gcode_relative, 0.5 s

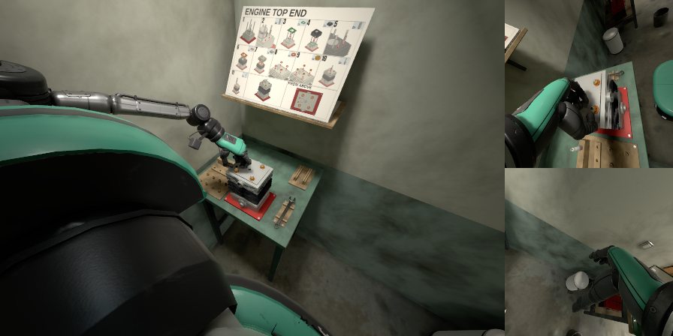R 377 -440 493, 0 0 -100, 100 0 0, 96, tips 15 -12 123, 21 106 124, 4 106 125, -13 107 122, -28 104 102. L 341 397 200, 0 0 -100, -61 79 0, 10, tips 17 -29 106, 18 -65 108, 6 -43 74, -10 -40 66, -21 -39 59. Base. Head 43 45. Camera 63 55 640, 51 48 -71, 68 -73 -1

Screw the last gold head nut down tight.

T2 G91 G1 X-0.8 Y0.3 Z-14.2 A0.0 B0.0 C0.0 S9.0
T2 M100 (thumb) 0.0 -1.5 0.0
T2 M100 (index) 0.0 1.4 0.1
